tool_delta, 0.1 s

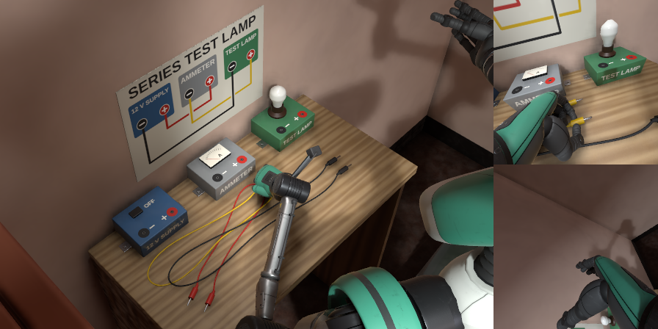R 377 650 943, -74 -12 66, 60 32 74, 96, tips 15 -12 123, 21 106 124, 4 106 125, -13 107 122, -28 104 102. L 76 1156 926, 29 90 32, 75 0 -66, 0, tips 18 -35 106, 19 -56 108, 6 -44 66, -10 -40 59, -21 -39 53. Base. Camera 1153, -1 76 65, 100 1 0

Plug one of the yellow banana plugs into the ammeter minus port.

R500500500 L510500480501498503499t501490495i502510495m500499498r500499498l500500499
